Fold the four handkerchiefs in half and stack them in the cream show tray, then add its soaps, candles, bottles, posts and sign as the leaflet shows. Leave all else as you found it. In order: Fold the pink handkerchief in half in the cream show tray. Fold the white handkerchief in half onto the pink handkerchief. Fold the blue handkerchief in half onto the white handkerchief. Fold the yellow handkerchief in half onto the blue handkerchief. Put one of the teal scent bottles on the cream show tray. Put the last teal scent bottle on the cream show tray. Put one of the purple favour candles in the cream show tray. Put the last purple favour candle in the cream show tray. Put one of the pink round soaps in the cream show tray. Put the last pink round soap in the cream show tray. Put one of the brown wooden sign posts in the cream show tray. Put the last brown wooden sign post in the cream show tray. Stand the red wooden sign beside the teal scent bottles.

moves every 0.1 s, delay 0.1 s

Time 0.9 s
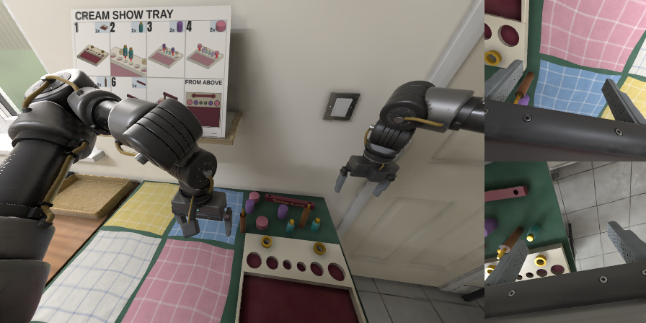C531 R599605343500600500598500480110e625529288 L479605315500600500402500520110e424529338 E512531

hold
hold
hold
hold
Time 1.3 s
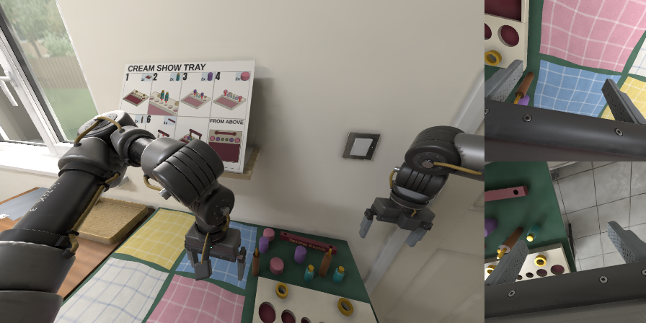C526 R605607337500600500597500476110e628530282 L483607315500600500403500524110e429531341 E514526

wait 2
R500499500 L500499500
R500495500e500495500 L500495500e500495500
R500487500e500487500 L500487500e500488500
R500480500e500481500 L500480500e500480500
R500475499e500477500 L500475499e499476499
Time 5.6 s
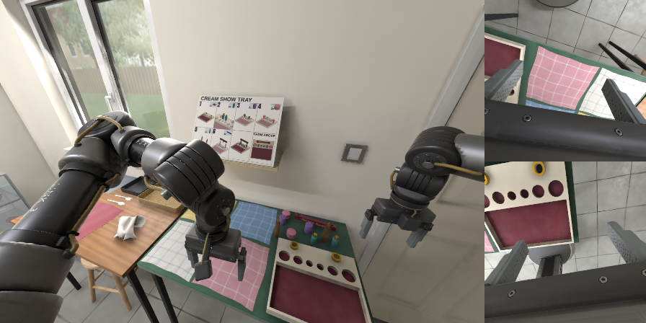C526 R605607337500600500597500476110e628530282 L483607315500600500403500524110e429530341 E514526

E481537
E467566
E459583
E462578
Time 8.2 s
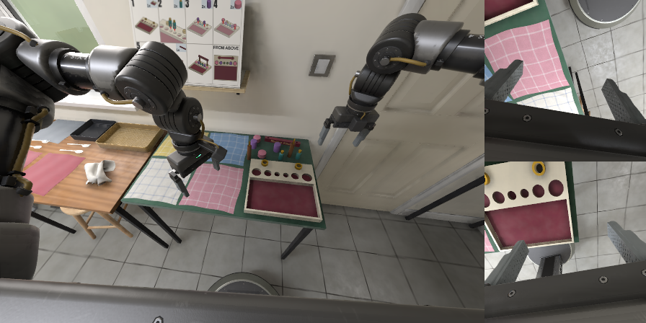C549 R581600359500600500600500495110e615523309 L469605324504600495450498413110e406528328 E503549

L499508518497456501500e495507501
L497509519497454501500e495508501
L496511520497452501500e495507500
L494512520497451502500e495507500
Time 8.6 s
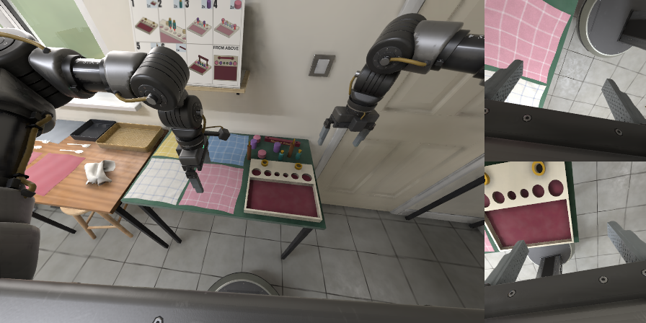C549 R581600359500600500600500495110e615523309 L468609332507600494516493402110e404532328 E503549

L493512521497451502500e495508500
L492512521497451502500e495507500
L490513522497450503500e494506500
L488513522498451503500e495507500
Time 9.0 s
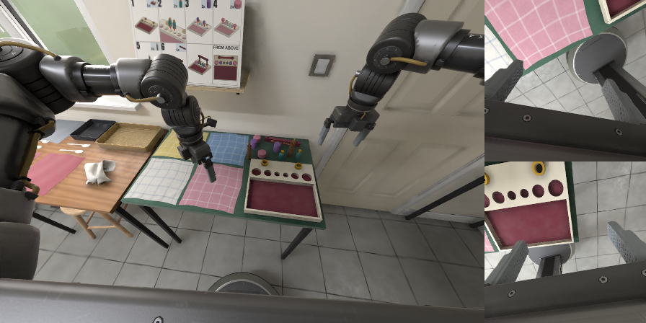C549 R581600359500600500600500495110e615523309 L465614341508600494578490439110e402535328 E503549

L487514521498451503500e495509500
L486514520498452503500e495508500
L485514520498454503500e496507500
L484513519499455503500e497507500
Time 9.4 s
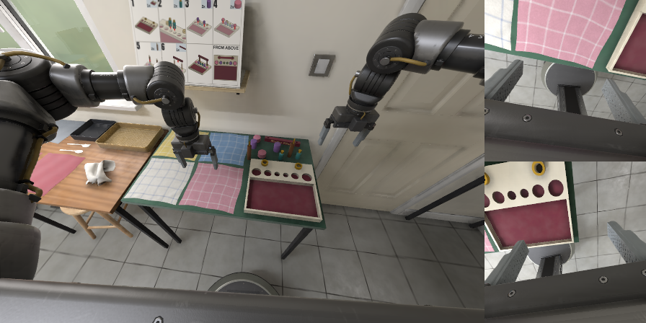C549 R581600359500600500600500495110e615523309 L459620350507600496600493505110e400538328 E503549

L483513518499457503500e494506499
L483512517499459503500e495505499
L483512515500461503500e497507500
L483511514500464503500e497507500
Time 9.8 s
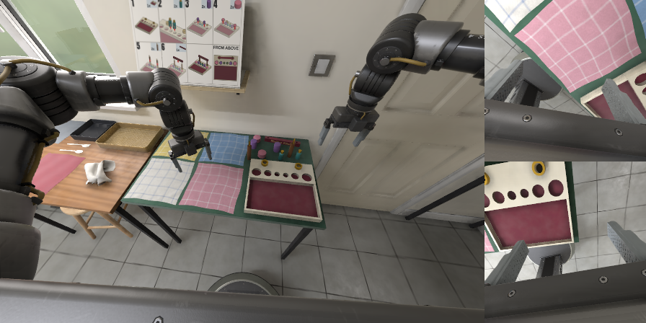C549 R581600358500600500600500495110e615523309 L451626357505600498578498563110e398541328 E503549

L483511512500467503500e496503499
L484510511500470502500e496505499
L486508510501473502500e496505499
L487507509501477502500e499503500
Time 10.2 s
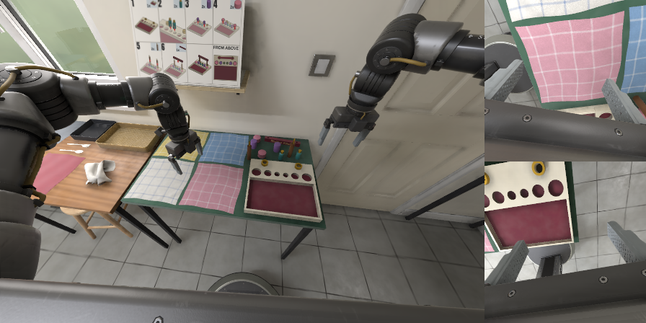C549 R581600358500600500600500495110e615523309 L445630362503600499547500588110e397543328 E503549

L489506507500480502500e499502500
L492504505500484501500e499503500
L493504504501488501500e497502499
L495503503501492501500e498499499
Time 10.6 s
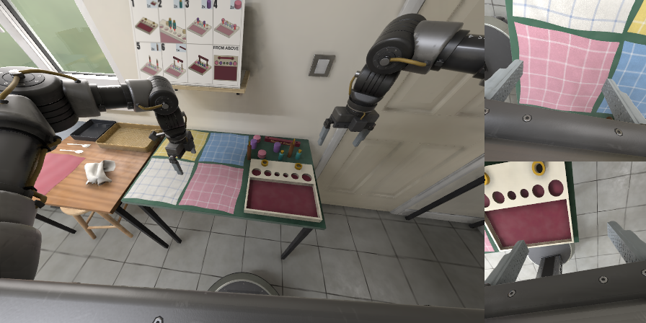C549 R581600359500600500600500495110e615523309 L441632365501600499520500598110e397544328 E503549

L497501501500496500500
L499500500500499500500
hold
hold
R492503500500496500500e495496502
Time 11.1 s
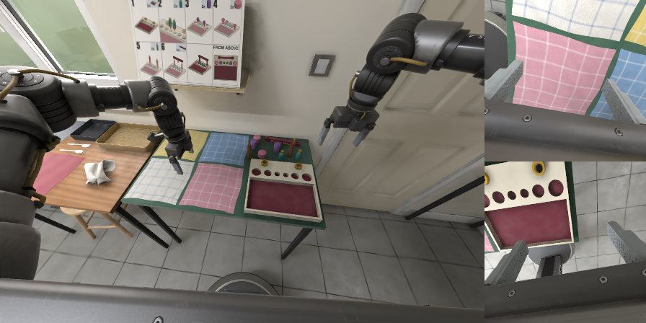C549 R581600359500600500600500495110e615523309 L440633365500600500515500599110e396544328 E503549

R484506500500493500495e489492504
R478507500500491500500e486491505 L500500500
R476507500500490500492e484491506
R474509499500488500500e481489506
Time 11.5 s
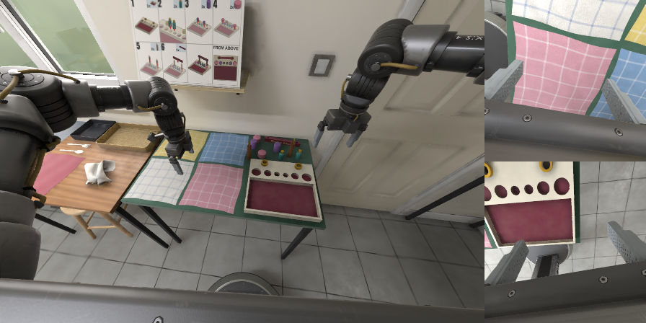C549 R574602359500600500600500506102e610520311 L440633365500600500515500599110e396544328 E503549

R473510499500487500496e479492508
R470510499500486500500e479498510
R468511500500485501496e480503511
R466512500500485501500
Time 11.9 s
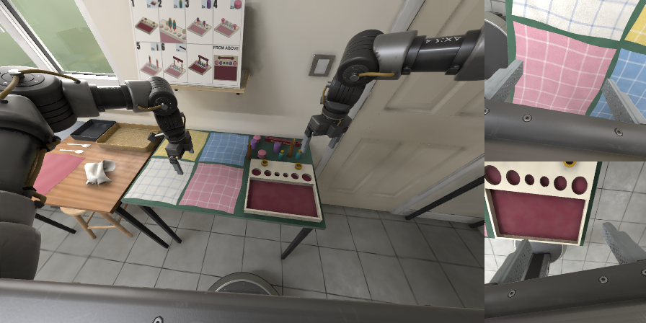C549 R562607358501600500597500526094e600518315 L440633365500600500515500599110e396544328 E503549

R466512500500484500496
R464513500500483500500
R463513500500483500495
R462513499500483500500
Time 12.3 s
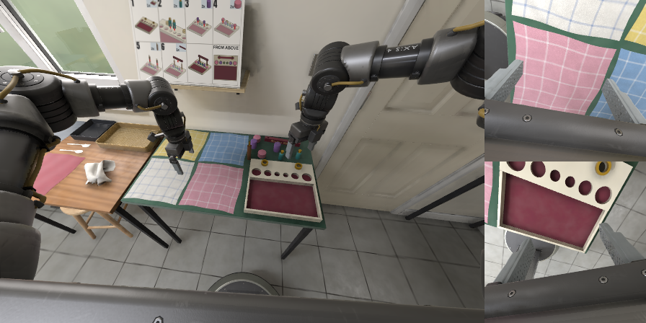C549 R547612358500600500588500548085e589521321 L440633365500600500515500599110e396544328 E503549

R462513500501483501496e469505510
R462513500500483501500e468506509
R463513499500483500495e467507508
R463513499500483500500e466507506
